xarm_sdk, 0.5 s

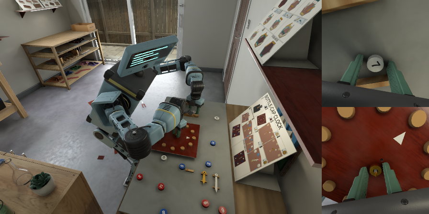R 417 -205 905, 0 -1 -100, 75 -66 0, 29. L 500 61 879, -1 1 -100, 90 -44 -1, 46. Base. Camera 513 -904 1606, -21 78 -59, 97 24 -3
right.set_servo_cartesian([417.0, -205.0, 904.6, 179.7, 0.6, 48.7])
right.set_gripper_position(222)
left.set_servo_cartesian([499.6, 60.6, 879.2, -179.5, -0.2, 64.0])
left.set_gripper_position(358)
base.move(0.0, 0.0, 0.0)

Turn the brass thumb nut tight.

right.set_servo_cartesian([417.6, -204.8, 904.6, 179.3, 0.2, -16.8])
right.set_gripper_position(114)
left.set_servo_cartesian([499.6, 60.7, 879.0, -179.5, -0.2, 64.0])
base.move(-0.1, 0.2, 0.0)
